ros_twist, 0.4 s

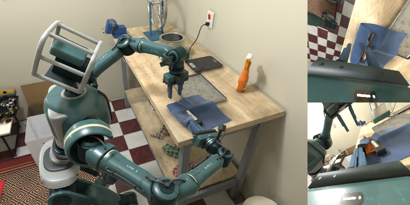R 497 -179 942, -10 99 0, 96 10 -26, 2. L 475 -19 1006, -1 0 -100, 98 17 0, 45. Base. Camera 78 -832 1647, 27 75 -61, 94 -34 -1

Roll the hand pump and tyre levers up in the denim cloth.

right_twist: {linear: {x: 0.000, y: 0.000, z: 0.000}, angular: {x: 0.00, y: 0.00, z: 0.00}}
right_gripper: {position: 0.004}
left_twist: {linear: {x: 0.021, y: 0.030, z: -0.045}, angular: {x: -0.01, y: -0.14, z: 0.00}}
left_gripper: {position: 0.040}
cmd_vel: {linear: {x: 0.000, y: 0.000}, angular: {z: 0.000}}
